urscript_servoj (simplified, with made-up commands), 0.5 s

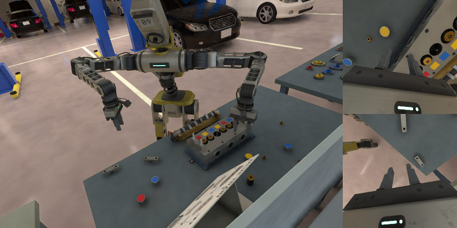R joints 108 31 -106 96 -75 82 -42, 456 -116 221, 0 0 -100, 97 24 0, 35. L joints 112 106 -119 118 -98 76 -6, 308 451 124, 16 -6 -99, -33 -94 0, 45. Torso joints 456. Base. Camera 1043 408 758, -76 -31 -57, -29 95 -14
right: servoj([1.8848, 0.5402, -1.8577, 1.6782, -1.3158, 1.4262, -0.7331])
right: rq_move(174)
left: servoj([1.9494, 1.8546, -2.0843, 2.0634, -1.7142, 1.3213, -0.0961])
left: rq_move(151)
set_torso([0.456])
set_base([0.000, 0.000, 0.0000])

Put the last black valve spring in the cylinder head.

right: servoj([1.8844, 0.5401, -1.8576, 1.6773, -1.3148, 1.4266, -0.7339])
left: servoj([1.8471, 1.3748, -2.1598, 1.5921, -1.5344, 1.1696, 0.2261])
set_base([0.000, 0.000, -0.0001])
